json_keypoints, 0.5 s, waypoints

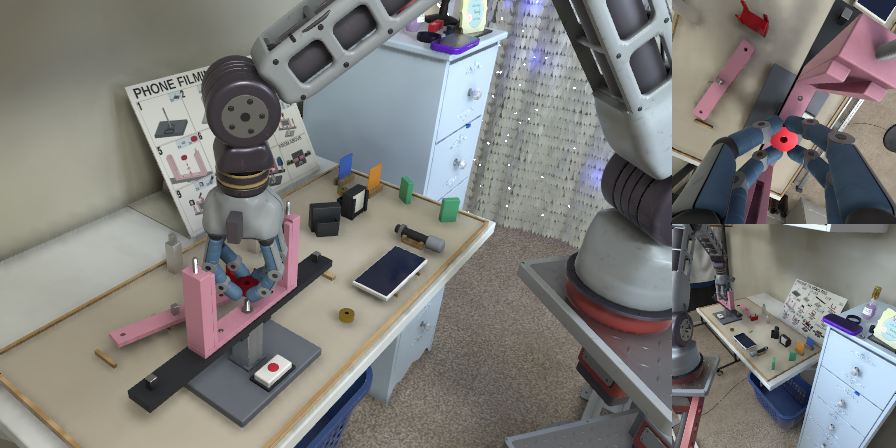R 855 -57 978, -3 -7 -100, -93 38 0, 1, tips 19 -8 146, 18 9 146, -18 11 145, -18 -9 146. Base. Camera 940 519 1429, -28 -80 -52, -96 28 7
{"arm": {"points": [858.4, -48.6, 1097.4, 864.8, -60.7, 977.8, 845.3, -52.7, 977.8], "thumb": [19.1, -8.3, 145.6], "index": [18.4, 8.8, 145.5], "middle": [-18.4, 11.0, 144.9], "ring": [-18.4, -9.1, 145.7]}, "base": [0.0, 0.0, 0.000]}

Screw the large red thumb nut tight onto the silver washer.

{"arm": {"points": [858.4, -48.7, 1093.4, 865.4, -60.1, 973.6, 845.0, -51.9, 973.7], "thumb": [17.9, -9.5, 145.7], "index": [18.4, 9.0, 145.6], "middle": [-18.4, 12.6, 145.6], "ring": [-18.4, -8.7, 145.4]}, "base": [0.0, 0.1, 0.000]}
